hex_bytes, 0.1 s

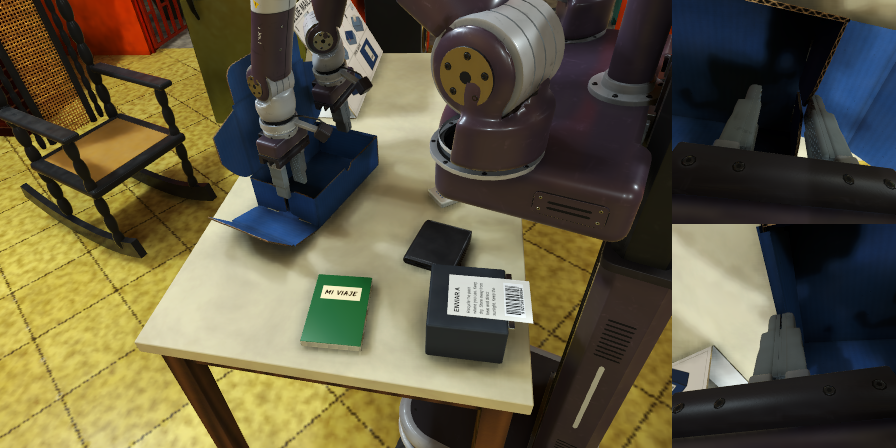R -41 545 953, 10 98 15, -54 18 -82, 0. L -149 566 777, -1 100 1, -54 0 -84, 44. Base. Camera 634, -7 66 75, 99 11 0

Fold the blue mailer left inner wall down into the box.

800800800800800800F2582A89A6FF80E7F980088A800800800
